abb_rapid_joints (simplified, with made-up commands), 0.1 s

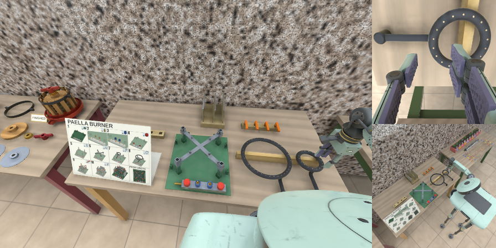R joints 93 107 -80 96 -72 98 -86, 598 -344 152, 0 0 -100, 100 2 0, 44. Torso joints 611. Base. Camera 131 168 785, 68 13 -72, 15 -99 -3
MoveAbsJ [93.2,106.7,-80.1,96.0,-72.0,97.8,-85.7], v10, fine, tool0;
g_MoveTo 43.7;
Set_torso [611.0];
Set_base [0.0,0.0,0.0];

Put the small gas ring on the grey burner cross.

MoveAbsJ [93.3,105.6,-81.1,97.2,-73.0,96.5,-85.1], v100, fine, tool0;
Set_base [0.0,-0.2,0.0];
